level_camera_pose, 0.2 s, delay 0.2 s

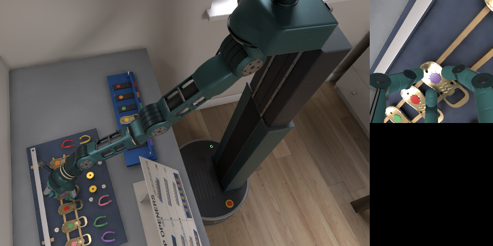R -374 1097 292, -27 95 -15, 83 31 47, 32, tips 0 -21 152, 22 13 153, -22 13 153. Base. Camera 1135, 7 87 49, 100 -9 0
R406774323473595485583531547032t500500500i500500500m500500500 B500500500

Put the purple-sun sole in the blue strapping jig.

R406774323473595485583531547017t500498501i495497499m505497498
